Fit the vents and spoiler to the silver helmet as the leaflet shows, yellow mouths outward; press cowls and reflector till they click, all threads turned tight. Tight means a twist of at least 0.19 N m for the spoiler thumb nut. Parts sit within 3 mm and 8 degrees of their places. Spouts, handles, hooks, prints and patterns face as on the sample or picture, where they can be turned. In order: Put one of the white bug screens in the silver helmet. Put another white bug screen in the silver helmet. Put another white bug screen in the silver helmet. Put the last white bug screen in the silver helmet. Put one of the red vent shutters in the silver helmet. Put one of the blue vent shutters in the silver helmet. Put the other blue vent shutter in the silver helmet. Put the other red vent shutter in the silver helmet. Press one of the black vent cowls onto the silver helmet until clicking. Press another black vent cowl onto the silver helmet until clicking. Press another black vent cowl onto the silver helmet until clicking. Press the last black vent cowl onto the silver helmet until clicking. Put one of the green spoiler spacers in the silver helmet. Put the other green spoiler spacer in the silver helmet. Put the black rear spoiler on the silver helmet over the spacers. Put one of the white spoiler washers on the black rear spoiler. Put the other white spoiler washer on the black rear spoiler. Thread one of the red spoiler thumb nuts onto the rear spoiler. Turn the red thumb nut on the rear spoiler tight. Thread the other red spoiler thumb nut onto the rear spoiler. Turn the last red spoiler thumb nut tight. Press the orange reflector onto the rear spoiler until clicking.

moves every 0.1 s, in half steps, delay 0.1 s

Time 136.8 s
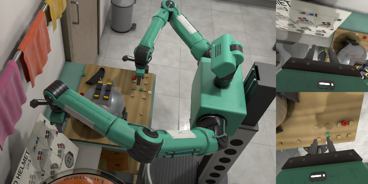C548 R530808540500600500507500600033e569741625 L445759424500600500510500600045e526710379

R525556525
R515546516
R508530508
R504518502
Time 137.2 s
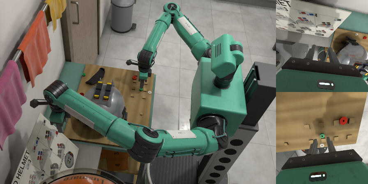C548 R534820544500600500507500600033e573747628 L445759424500600500510500600045e526710379

R502508500
hold
hold
hold
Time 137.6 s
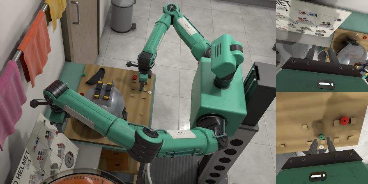C548 R534821545500600500507500600033e572748628 L445759424500600500510500600045e526710379

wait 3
R502500498
hold
R502498498
hold
hold
R498510500
R496522500
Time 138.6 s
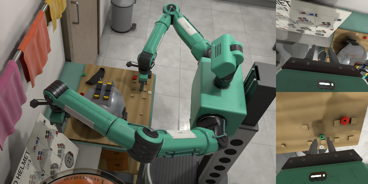C548 R534821544500600500507500600033e572748628 L445759424500600500510500600045e526710379

R498528498
R500526498e490506494
R502518500
R502510500
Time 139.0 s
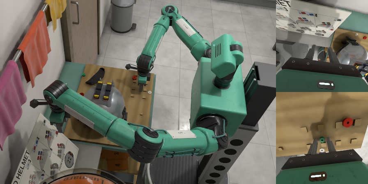C548 R533827544500600500507500600033e570750627 L445759424500600500510500600045e526710379

hold
hold
R502498500500500500483
hold
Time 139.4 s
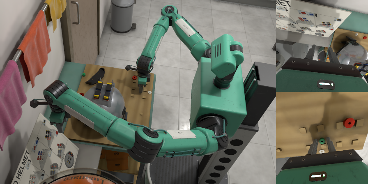C548 R533828544500600500507500600033e570750627 L445759424500600500510500600045e526710379

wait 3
R502498500500500500497
hold
hold
R502486500
R500470498
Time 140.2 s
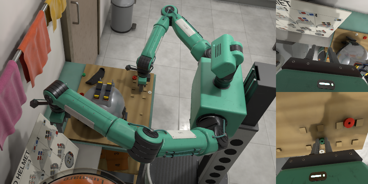C548 R533828544500600500507500600018e571750627 L445759424500600500510500600045e526710379

R492444492
R481424485
R469410473
R459406463e463448465
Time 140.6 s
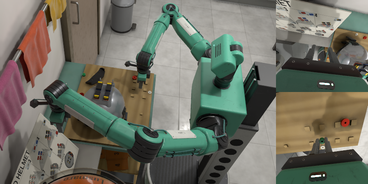C548 R531815542500600500507500600018e569744625 L445759424500600500510500600045e526710379

R453404457
R451404456
R451404458
R453404459500502500500e464452453
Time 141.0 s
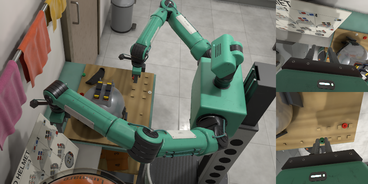C548 R521795533500600500507500600018e561733616 L445759424500600500510500600045e526710379

R453404459500504500500e466450449
R451406458500504502500e466452447
R448412454e464460443
R444422450500502500500e460464435
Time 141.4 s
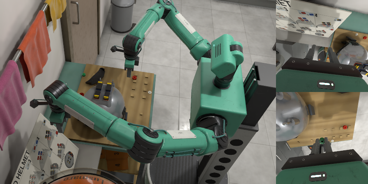C548 R510776524500600500509500600018e554722605 L445759424500600500510500600045e526709379

R440440448500502500500e458474431
R438458448e458482431
R447482456
R457502463
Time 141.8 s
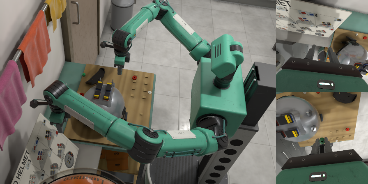C548 R498764513501600500510500600018e546718592 L445760424500600500510500600045e526710379

R473516477
R486520486
R494518496
R500512500
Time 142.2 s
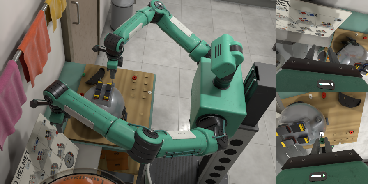C548 R492767508500600500510500600018e542720587 L445759424500600500510500600045e526710379

R502506502
R502502502
hold
hold
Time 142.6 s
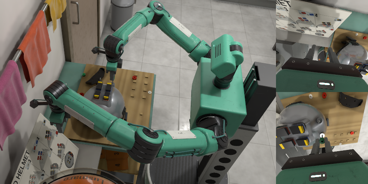C548 R492769509500600500510500600018e542721588 L445759424500600500510500600045e526710379

hold
hold
R504498502
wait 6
R504502502
R504504502
R502506502
R502506502
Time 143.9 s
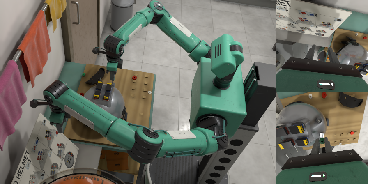C548 R492770509500600500510500600018e542721588 L445759424500600500510500600045e526710379

R502506502
R502506502
R502508500
R502508500
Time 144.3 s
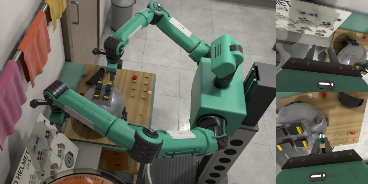C548 R492771509500600500510500600018e542722588 L445759424500600500510500600045e526710379

R504508500
R504508502
R502508502
R502508502
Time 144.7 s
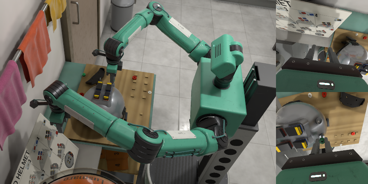C548 R492774509500600500510500600018e541723589 L445759424500600500510500600045e526710379

R502508500
R504508500
R504508500
R502510502
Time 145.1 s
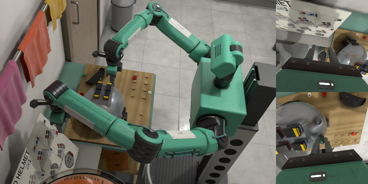C548 R492776509500600500510500600018e541724589 L445759424500600500510500600045e526710379

R502510502
R502508502
R502508500
R502508500e498500498
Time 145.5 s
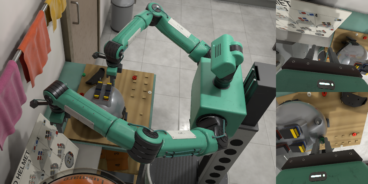C548 R492778509500600500510500600018e541725589 L445759424500600500510500600045e526710379

R502506500
R502502502
hold
hold
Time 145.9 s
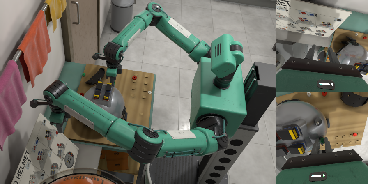C548 R492779509500600500510500600018e541724589 L445759424500600500510500600045e526709379

R502500500500500500509
hold
hold
hold
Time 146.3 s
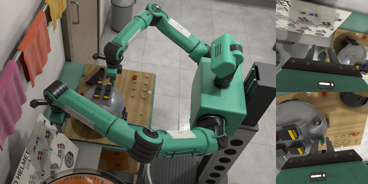C548 R492779509500600500510500599027e541725589 L445759424500600500510500600045e526710379

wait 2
R502486500
R502472500
R500454502500504500500
R496448508500508500506
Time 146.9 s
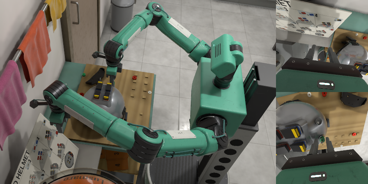C548 R492774509500600500511500599027e541723589 L445760424500600500510500600045e526710379

R481458529500514500500
R462480553500522500500
R446506572500530500500
R441524580500532500500e505518520
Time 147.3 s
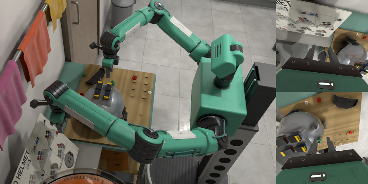C548 R484769518500600500526500597033e543722591 L445759424500600500510500600045e526710379

R441538582500534500500e503522518
R441544580500534502500
R442552576502534502500
R444560574502536502500
